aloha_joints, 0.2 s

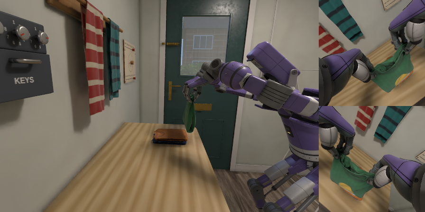R joints 131 31 -68 88 68 -84 46, 627 -76 280, 7 10 -99, 98 16 9, 3, tips 17 38 124, 23 56 125, 4 57 124, -12 51 122. L joints 138 30 -79 87 74 -79 51, 626 54 281, 7 -10 -99, -98 15 -9, 2, tips 16 -40 123, 20 -57 125, 4 -56 124, -12 -53 122. Torso joints 338. Base. Camera 757 997 449, 6 -98 -21, -100 -6 2
[2.409, 0.526, -1.375, 1.518, 1.287, -1.371, 0.888, 0.02, 0.016, -0.040, 0.123, 0.020, -0.057, 0.125, 0.004, -0.056, 0.124, -0.012, -0.053, 0.122, 2.280, 0.549, -1.183, 1.536, 1.195, -1.471, 0.809, 0.03, 0.017, 0.038, 0.124, 0.023, 0.056, 0.125, 0.004, 0.057, 0.124, -0.012, 0.051, 0.122, 0.338, 0.000, 0.000, 0.000]

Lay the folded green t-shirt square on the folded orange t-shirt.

[2.408, 0.530, -1.374, 1.519, 1.289, -1.371, 0.886, 0.00, 0.018, -0.065, 0.111, 0.020, -0.041, 0.118, 0.004, -0.051, 0.121, -0.012, -0.053, 0.122, 2.282, 0.544, -1.184, 1.534, 1.194, -1.473, 0.810, 0.00, 0.019, 0.067, 0.111, 0.020, 0.039, 0.118, 0.004, 0.050, 0.121, -0.012, 0.051, 0.122, 0.338, 0.000, -0.016, 0.000]
